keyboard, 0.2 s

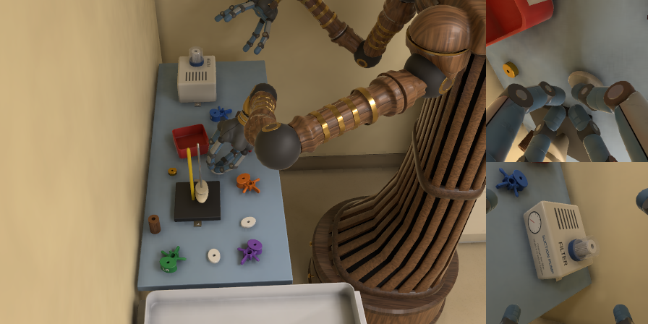R -23 1129 1794, -70 50 -51, -65 -15 74, 195, tips 0 -110 179, 109 0 179, 0 109 179, -109 0 179. L -93 1287 1276, -53 82 -19, 60 53 60, 18, tips 0 21 181, 16 0 179, 0 -16 179, -16 0 179. Base. Camera 1328, 0 71 71, 100 0 0

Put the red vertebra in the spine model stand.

L> d4 r24 w9 i2 e1 l4 z2 thumb 0 -2 -1
